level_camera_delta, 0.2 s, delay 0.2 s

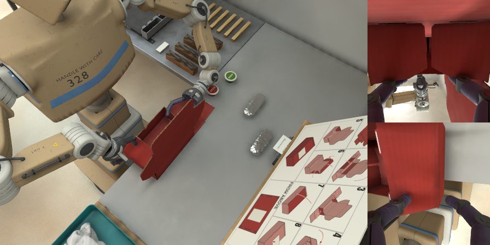R -207 947 393, 22 93 30, -62 37 -69, 52, tips 0 -35 146, 0 34 147. L -34 991 554, -59 11 -80, 80 1 -59, 63, tips 0 39 146, 0 -41 147. Base. Camera 1070, 0 88 48, 100 1 0

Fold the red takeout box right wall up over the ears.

R511537509490492506466t500515497i500481496 L500509502502500501501t500502500i500501500 B500500500
